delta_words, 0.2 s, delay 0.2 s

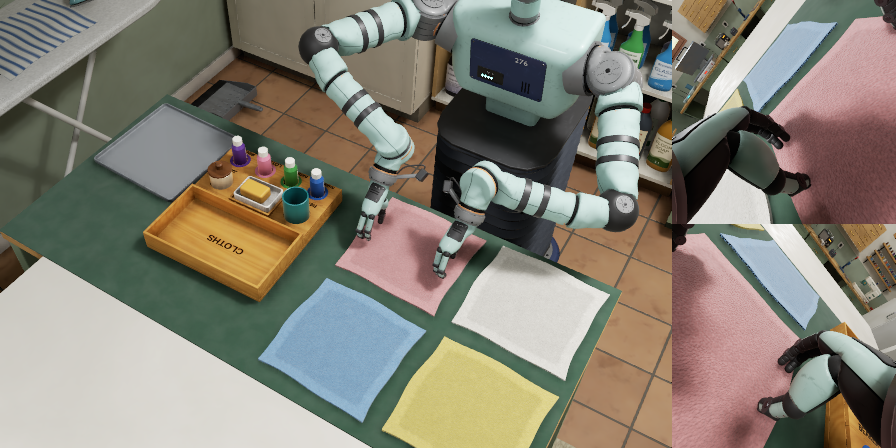R 65 1306 1166, 0 100 0, -57 0 -82, 45, tips 13 11 104, 18 69 105, 4 68 105. L 221 1305 1058, 0 100 0, 56 0 83, 45, tips 13 -11 104, 18 -68 105, 4 -68 105. Base. Camera 1333, -1 74 67, 100 2 0

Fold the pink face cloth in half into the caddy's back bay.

R down 14 near 1 open 1t500500500i500500500m500500500 L right 1 down 14 near 1 cw 1 open 1t500500500i500500500m500500500
